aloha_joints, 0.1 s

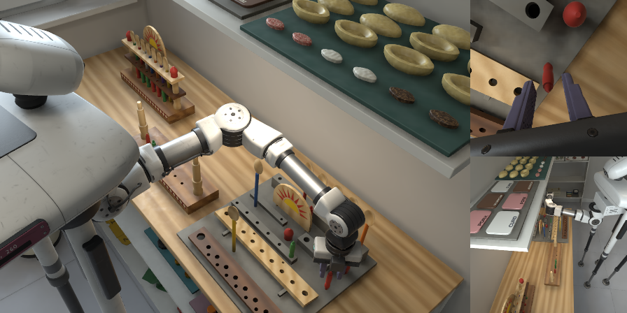R joints 12 99 102 89 81 78 47, 559 -464 91, 0 0 -100, 55 -84 0, 33. Torso joints 676. Base. Camera -81 -675 1101, 55 47 -69, 65 -76 0
[0.213, 1.722, 1.785, 1.554, 1.415, 1.360, 0.827, 0.30, 0.676, 0.000, 0.000, 0.000]

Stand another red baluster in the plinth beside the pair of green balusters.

[0.218, 1.689, 1.816, 1.549, 1.447, 1.328, 0.823, 0.30, 0.676, 0.000, 0.000, 0.000]
